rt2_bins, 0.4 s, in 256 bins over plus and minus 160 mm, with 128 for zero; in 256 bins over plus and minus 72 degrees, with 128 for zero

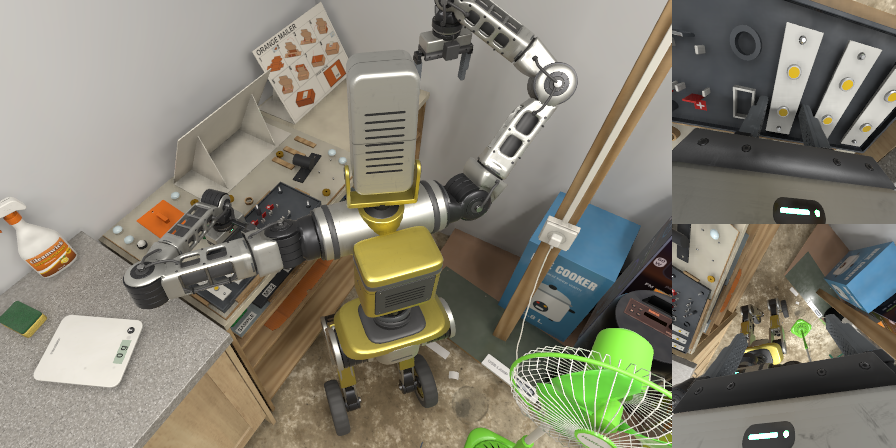R 317 -250 438, 0 0 -100, 0 -100 0, 110. L 267 371 43, 0 1 -100, -64 77 1, 45. Base. Camera -552 229 1088, 61 -13 -78, -27 -96 -6

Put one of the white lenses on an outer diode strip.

0 128 128 128 128 128 128 0 130 131 140 128 128 132 140 128 128 128
